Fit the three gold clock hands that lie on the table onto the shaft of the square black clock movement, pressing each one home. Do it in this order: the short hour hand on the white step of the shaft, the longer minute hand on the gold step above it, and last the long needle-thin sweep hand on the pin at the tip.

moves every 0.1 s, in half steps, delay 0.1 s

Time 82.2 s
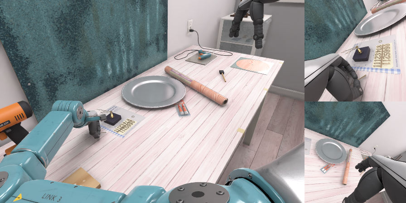C534 R564541387500600500481500598096t515488623i521606624m504606625e639515355 L445628390515599505519502402000t518464606i519446608m507456565e442575291

L509452520500504500500
L514444533500504500500
L523448553500504500500
L532462568500504500500
L533480571500504500500
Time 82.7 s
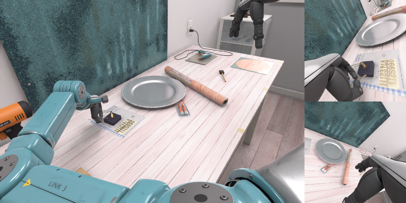C534 R564541387500600500481500598096t515488623i521606624m504606625e639515355 L449615399516599505516502401000t518464606i519446608m507456567e444573298

L528496561500504500500
L520510544500504500500
L512518526
L504514512502502501500
L501506503
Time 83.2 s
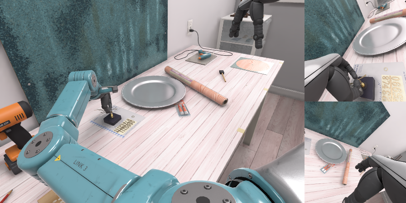C534 R564541387500600500481500598096t515488623i521606624m504606625e639515355 L454616411516599504513502401000t518464606i519446608m507456567e452573313

hold
hold
L500502500
L500506500
L500506500
L500506500
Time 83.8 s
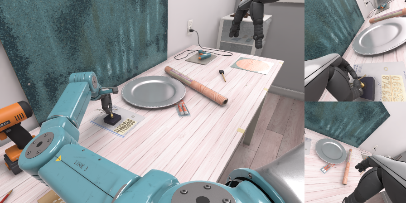C534 R564541387500600500481500598096t515488623i521606624m504606625e639515355 L454617411516599505512503401000t518464606i519446608m507456567e453574313

L500504500
L500506500
L500506500
L500506500
hold
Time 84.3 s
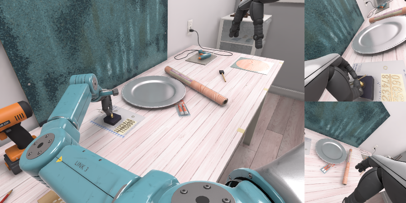C534 R564541387500600500481500598096t515488623i521606624m504606625e639515355 L454618411516599505512503401000t518464606i519446608m507456567e453575313

L500504500498500499500
hold
Lm500500501
hold
hold
L500504500t500497499
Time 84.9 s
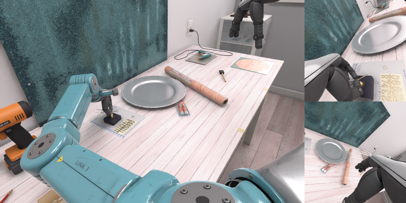C534 R564541387500600500481500598096t515488623i521606624m504606625e639515356 L454618411516599504512502401000t518464606i519446608m507456568e453575313

L499508497t501495498i501504498m500500499
L499512497t501493497i501506497m500500497
L499516497t501492496i501507496
L499522497i502508496m500500497
L498526496t501490495i502509495m500499498
L498526496i502510495m500499498
